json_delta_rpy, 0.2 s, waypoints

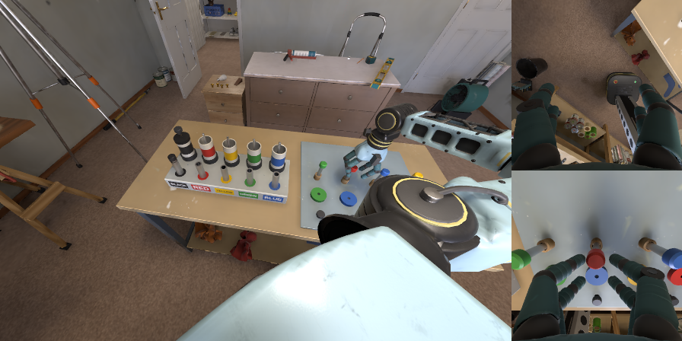R 211 -559 104, 0 1 -100, -71 -71 -1, 32, tips 18 -23 131, 19 25 131, -19 25 131, -19 -25 131. L 442 360 323, 0 0 -100, 0 -100 0, 112, tips 19 66 131, 19 -66 131, -19 -66 131, -19 66 131. Base. Head -35 52. Camera 113 -45 590, 50 -36 -79, -58 -81 0

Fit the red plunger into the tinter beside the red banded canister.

{"right": {"position": {"x": 0.0, "y": 0.0, "z": -2.5}, "rotation": {"roll": -0.1, "pitch": -0.1, "yaw": 0.0}, "grip": 0.07, "thumb": {"thumb_x": 0.0, "thumb_y": 7.2, "thumb_z": -0.1}, "index": {"index_x": 0.0, "index_y": -8.5, "index_z": 0.0}, "middle": {"middle_x": 0.0, "middle_y": -8.5, "middle_z": 0.0}, "ring": {"ring_x": 0.0, "ring_y": 8.5, "ring_z": 0.0}}, "left": {"position": {"x": -0.1, "y": 0.1, "z": -0.1}, "rotation": {"roll": 0.0, "pitch": -0.1, "yaw": 0.0}}}
